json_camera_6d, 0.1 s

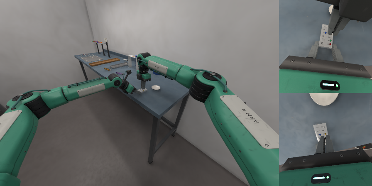R 26 -44 704, -2 82 58, 54 49 -68, 5. L -16 -14 710, 64 29 71, 55 47 -69, 39. Camera 1265, 0 -83 -56
{"right": {"position": [0.026, -0.044, 0.704], "rotation": [0.840, -0.300, 0.451, 0.542, 0.493, -0.681], "gripper": 0.005}, "left": {"position": [-0.016, -0.014, 0.710], "rotation": [0.538, -0.832, -0.140, 0.549, 0.471, -0.691], "gripper": 0.039}}

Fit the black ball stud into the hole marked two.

{"right": {"position": [0.036, -0.049, 0.709], "rotation": [0.841, -0.300, 0.451, 0.541, 0.492, -0.681], "gripper": 0.005}, "left": {"position": [-0.016, -0.014, 0.710], "rotation": [0.537, -0.831, -0.141, 0.548, 0.471, -0.691], "gripper": 0.031}}
